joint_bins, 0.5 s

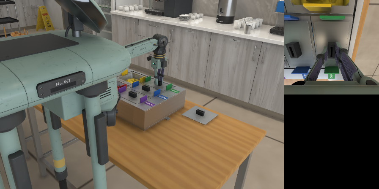R joints -53 100 84 66 -96 -99 75, 820 210 144, 1 0 -100, 100 2 1, 19. Torso joints 602. Base. Camera -278 -676 750, 66 61 -44, 68 -73 2

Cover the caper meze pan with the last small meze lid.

128 128 128 128 128 128 128 63 128 128 128 128
